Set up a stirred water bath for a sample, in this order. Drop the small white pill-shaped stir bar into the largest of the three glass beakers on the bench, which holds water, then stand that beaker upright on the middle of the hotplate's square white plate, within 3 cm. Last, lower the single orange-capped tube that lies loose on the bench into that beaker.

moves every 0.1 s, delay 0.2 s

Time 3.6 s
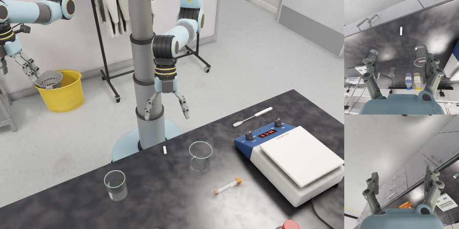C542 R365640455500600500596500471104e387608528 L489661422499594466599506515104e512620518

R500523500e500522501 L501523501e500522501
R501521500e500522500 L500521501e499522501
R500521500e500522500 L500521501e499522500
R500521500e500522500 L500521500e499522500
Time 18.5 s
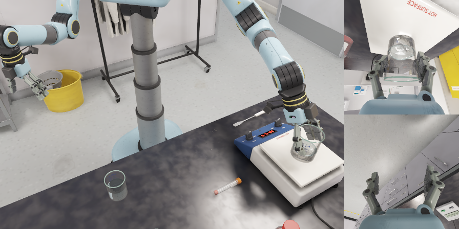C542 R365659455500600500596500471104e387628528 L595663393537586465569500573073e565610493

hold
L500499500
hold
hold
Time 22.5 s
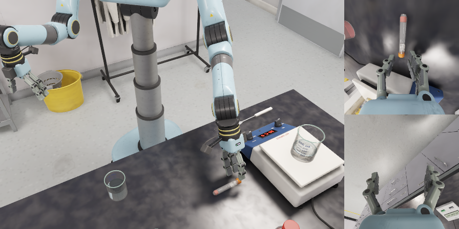C542 R365659455500600500596500471104e387628528 L545690389520591464456541580035e536623488

hold
L501499500
hold
hold
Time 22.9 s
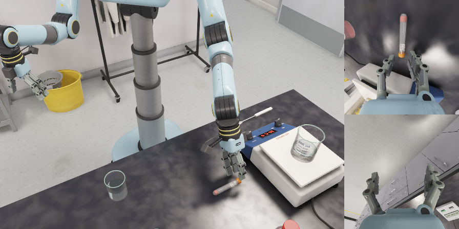C542 R365659455500600500596500471104e387628528 L545690389520591464456541580035e536623488

hold
L501505498500500500496
L501510495500500500493
L501511494
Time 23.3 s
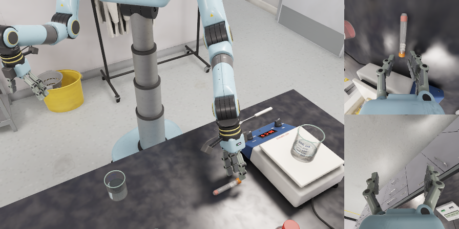C542 R365659455500600500596500471104e387628528 L545690389520591464456541580035e536623488

L501509495
L501506498500500500497
L500503499
hold
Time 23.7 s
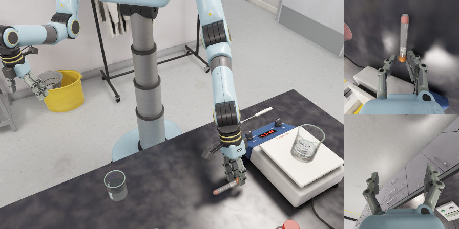C542 R365659455500600499596500471104e387628528 L546694386520591464456541580026e533621484

hold
hold
L501502500500500500485
hold
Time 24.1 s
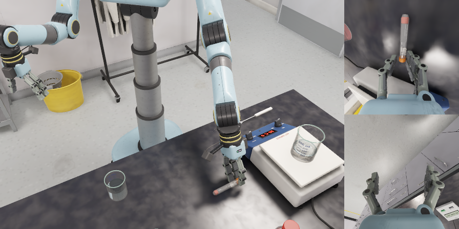C542 R365659455500600499596500471104e387628528 L546694386520591465456541580024e533620483

hold
L500501501
hold
hold
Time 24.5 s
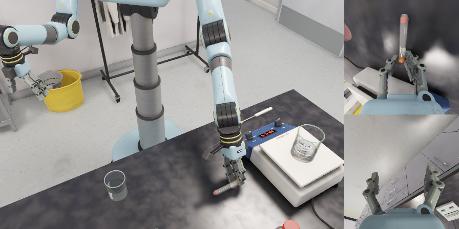C542 R365659455500600499596500471104e387628528 L546695386519591465456540580017e533620483

L499492502
L499481503500501499500
L501466503501504495500
L503456503502507490500
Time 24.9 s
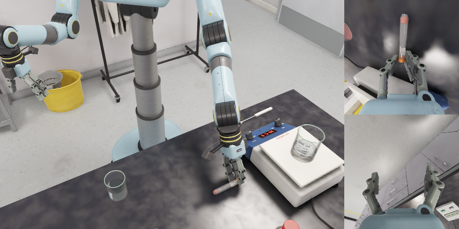C542 R365659455500600500596500471104e387628528 L546693386520591464456541580017e533621484

L506445501503511483500
L508438500503515478500
L510433498504517475500
L511433499504518474500
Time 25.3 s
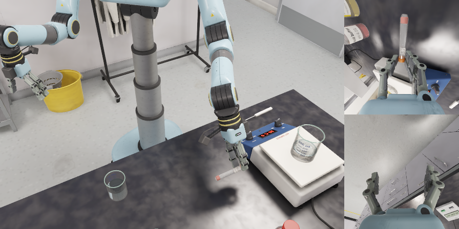C542 R365659455500600500596500471104e387628528 L547674387531588464474545585017e536623488

L511434498504518474500
L513436499504517474500
L519440499504517474500
L527446500504518473500
